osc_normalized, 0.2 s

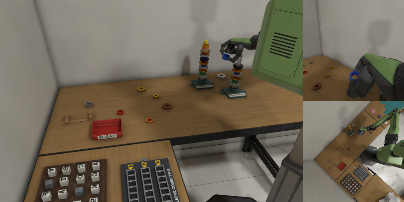R 418 -231 239, 32 49 -81, 95 -19 26, 16, tips 18 24 107, 17 67 108, 6 45 63, -10 43 56. Base. Camera -193 675 704, 66 -50 -56, -62 -79 -2

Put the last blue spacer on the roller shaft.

[0.072, -0.028, 0.048, 0.001, 0.040, 0.221, 0.98, 0.000, 0.000, 0.000, 0.000, 0.000, 0.000, 0.000, 0.000, 0.000, 0.000, 0.000, 0.000, 0.000, 0.000, 0.000]
